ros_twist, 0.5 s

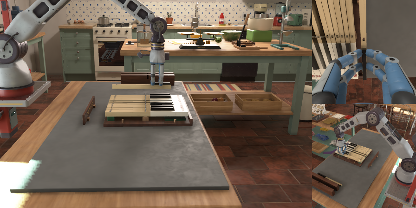R 922 8 933, -2 0 -100, 0 100 0, 5, tips 18 -10 146, 18 11 146, -18 11 146, -18 -10 146. Base. Camera 866 -1403 1286, 4 95 -31, 100 -4 1

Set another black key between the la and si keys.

twist: {linear: {x: -0.009, y: -0.194, z: -0.009}, angular: {x: 0.00, y: 0.00, z: 0.00}}
gripper: {position: 0.000}
thumb: {thumb_x: 0.000, thumb_y: 0.000, thumb_z: 0.000}
index: {index_x: 0.000, index_y: 0.000, index_z: 0.000}
middle: {middle_x: 0.000, middle_y: 0.000, middle_z: 0.000}
ring: {ring_x: 0.000, ring_y: 0.000, ring_z: 0.000}
cmd_vel: {linear: {x: 0.000, y: 0.000}, angular: {z: 0.000}}
